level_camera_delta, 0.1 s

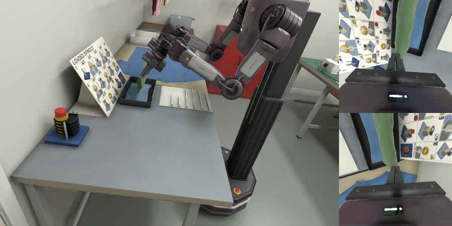R -73 432 1205, -53 85 2, -85 -53 3, 2. L -81 431 985, -53 85 2, 85 53 -3, 2. Base. Camera 606, 7 55 84, 99 -12 0

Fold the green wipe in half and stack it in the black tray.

R496500500500500500498 L496500499500500500503 B500500500
